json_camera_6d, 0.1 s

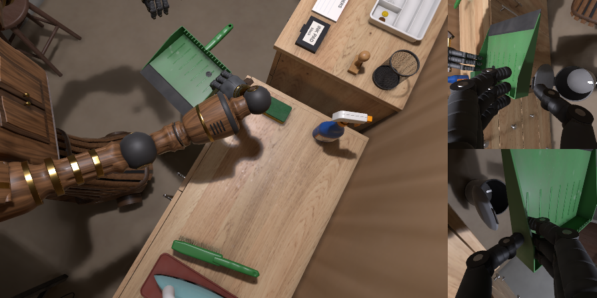R -9 -214 911, -42 -36 83, -54 -64 -55, 0, tips 0 -7 143, 23 9 147, 0 9 147, -23 11 146. L -223 -452 879, 26 80 54, -57 -33 76, 31, tips 0 25 145, 23 -24 146, 0 -24 146, -23 -24 146. Camera 1740, -1 -20 -98
{"right": {"position": [-0.009, -0.214, 0.911], "rotation": [-0.728, 0.681, -0.075, -0.542, -0.639, -0.546], "gripper": 0.000, "thumb": [0.000, -0.007, 0.143], "index": [0.023, 0.009, 0.147], "middle": [0.000, 0.009, 0.147], "ring": [-0.023, 0.011, 0.146]}, "left": {"position": [-0.223, -0.452, 0.879], "rotation": [-0.782, 0.504, -0.367, -0.565, -0.326, 0.758], "gripper": 0.031, "thumb": [0.000, 0.025, 0.145], "index": [0.023, -0.024, 0.146], "middle": [0.000, -0.024, 0.146], "ring": [-0.023, -0.024, 0.146]}}

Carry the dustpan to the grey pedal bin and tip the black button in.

{"right": {"position": [-0.024, -0.246, 0.911], "rotation": [-0.710, 0.700, -0.072, -0.555, -0.620, -0.554], "gripper": 0.000, "thumb": [0.000, 0.015, 0.132], "index": [0.023, -0.009, 0.137], "middle": [0.000, -0.011, 0.137], "ring": [-0.023, -0.006, 0.139]}, "left": {"position": [-0.226, -0.449, 0.878], "rotation": [-0.793, 0.497, -0.353, -0.554, -0.347, 0.756], "gripper": 0.031, "thumb": [0.000, 0.025, 0.145], "index": [0.023, -0.024, 0.147], "middle": [0.000, -0.024, 0.147], "ring": [-0.023, -0.024, 0.147]}}
